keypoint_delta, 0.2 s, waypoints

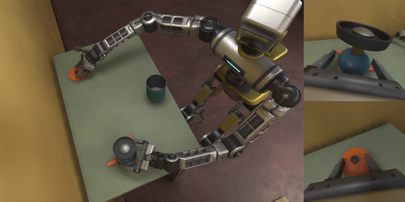R -420 930 722, -74 64 -18, -23 0 97, 60. L -112 913 251, -92 27 27, 28 0 96, 110. Base. Camera 961, 0 87 49, 100 0 0

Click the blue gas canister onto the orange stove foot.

R498502500500500500500500500 L500503500501499500501499500 B500500500
